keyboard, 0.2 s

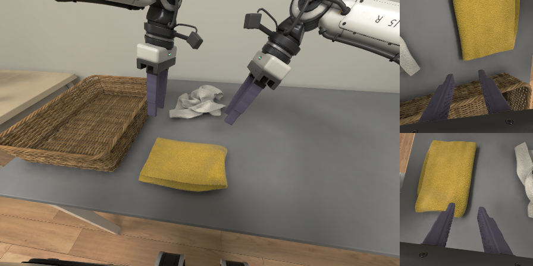R 85 256 321, -46 88 -11, 13 19 97, 43. L -131 256 356, -22 96 -16, -16 -20 -97, 46. Base. Head 6 46. Camera 1169, 0 72 70, 100 0 0

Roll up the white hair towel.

R> d20 r11 w5 i4 q2 l5 L> a4 r12 w8 i4 l5
